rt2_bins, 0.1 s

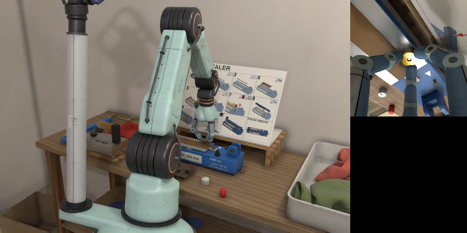R 445 -9 89, 3 -1 -100, 20 -98 1, 19, tips 0 -18 145, 20 6 145, -9 11 145. Base. Camera -791 -347 665, 87 33 -35, 35 -94 -1

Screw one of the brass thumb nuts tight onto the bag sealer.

0 128 128 128 127 127 122 248 128 128 128 128 129 128 128 128 128 128 128 128
